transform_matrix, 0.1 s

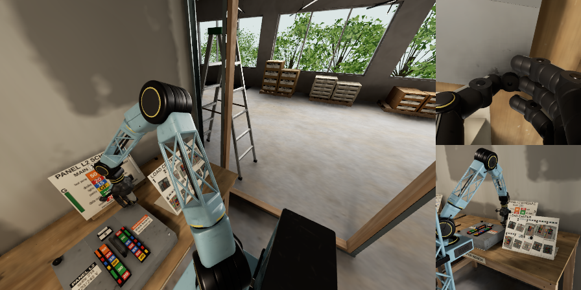R 668 -27 114, -1 0 -100, 100 9 -1, 20, tips 0 -21 176, 30 11 176, 0 22 178, -30 13 176. Base. Camera -13 128 836, 44 -70 -56, -84 -53 0
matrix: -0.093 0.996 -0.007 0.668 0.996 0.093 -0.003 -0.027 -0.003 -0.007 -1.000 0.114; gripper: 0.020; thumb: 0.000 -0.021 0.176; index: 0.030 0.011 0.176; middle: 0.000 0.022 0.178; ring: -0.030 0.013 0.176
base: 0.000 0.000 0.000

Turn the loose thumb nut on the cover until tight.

matrix: 0.361 0.933 -0.008 0.670 0.933 -0.361 0.000 -0.025 -0.003 -0.007 -1.000 0.115; gripper: 0.005; thumb: 0.000 -0.009 0.171; index: 0.030 0.010 0.176; middle: 0.000 0.012 0.175
